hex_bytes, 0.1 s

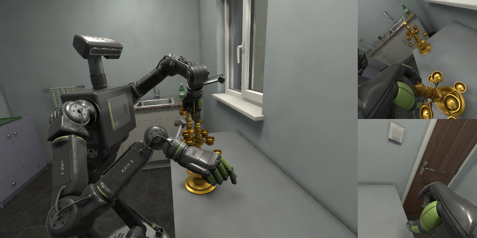R 95 322 436, 46 89 6, 75 -35 -56, 41, tips 15 8 124, 15 85 125, 6 43 74, -10 40 66, -22 39 60. L 61 224 752, 0 100 0, 16 0 -99, 34, tips 15 -23 124, 24 -71 126, 7 -71 126, -10 -40 66, -21 -40 59. Base. Camera 572, -2 28 96, 100 8 0

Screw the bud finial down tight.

7FF8038048008008009258008008008008008008008008008008008008008008008008008008047FF843BF67FF7DE800800827800800827800800800800800800800800800800
